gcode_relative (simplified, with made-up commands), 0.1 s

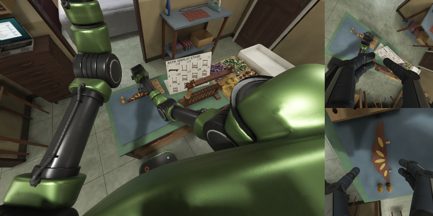R 731 -114 113, -4 8 -100, -100 8 4, 88, tips 0 -53 145, 12 52 147, -12 52 146. L 604 -128 764, 35 -20 -92, 41 -85 34, 18, tips 0 18 146, 12 -17 147, -12 -17 146. Base. Head -26 61. Camera 95 -30 852, 43 -21 -88, -43 -90 0

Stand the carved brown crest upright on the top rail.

T1 G91 G1 X-0.6 Y1.9 Z-9.2 A-1.2 B-0.6 C1.0 S89.0
T2 G91 G1 X0.0 Y0.4 Z0.0 A0.0 B0.0 C0.0 S17.7
